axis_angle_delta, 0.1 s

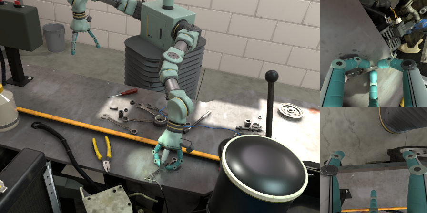R 507 -106 122, 0 0 -100, 0 100 0, 142, tips 0 -82 147, 71 41 147, -71 41 147. L 625 685 -13, 44 23 -87, 75 45 49, 20, tips 0 18 133, 15 -9 133, -15 -9 133. Camera 1146 1161 796, -56 -57 -60, -75 65 9

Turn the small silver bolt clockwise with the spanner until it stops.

left position: 0.4 0.1 0.0; gripper: 2.0; thumb: 0.0 -0.1 -0.1; index: 0.0 -0.1 0.0; middle: 0.0 0.0 0.0
